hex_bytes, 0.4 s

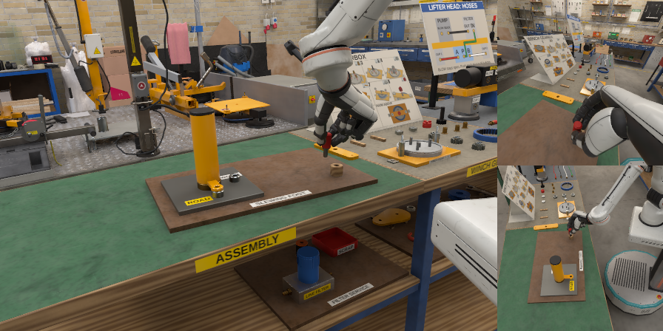R 178 270 916, -24 88 42, 86 0 51, 12, tips 22 52 175, 33 86 177, 9 84 177, -14 58 84, -30 58 76. Camera 386, -2 34 94, 100 5 0

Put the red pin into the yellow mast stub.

8C035082D8317D4762FFF8008008008008008008008008007F580D7D67FA8117D4
